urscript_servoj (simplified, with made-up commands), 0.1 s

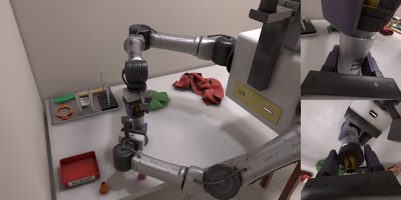R joints 92 51 -89 118 92 -91 157, 453 -216 160, 0 0 -100, 100 0 0, 57. L joints 55 -8 -64 51 -49 80 -90, 453 -217 78, -67 -74 -7, -74 67 0, 49. Torso joints 385. Base. Camera 756 454 742, -38 -72 -58, -88 47 1
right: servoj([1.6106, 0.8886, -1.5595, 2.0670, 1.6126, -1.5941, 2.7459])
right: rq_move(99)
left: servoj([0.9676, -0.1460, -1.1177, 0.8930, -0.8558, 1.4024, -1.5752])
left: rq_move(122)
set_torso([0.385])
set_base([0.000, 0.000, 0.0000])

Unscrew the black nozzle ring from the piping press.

right: servoj([1.6100, 0.8889, -1.5589, 2.0664, 1.6120, -1.5947, 2.7692])
right: rq_move(141)
left: servoj([0.9687, -0.1464, -1.1170, 0.8933, -0.8546, 1.4026, -1.5745])
left: rq_move(152)
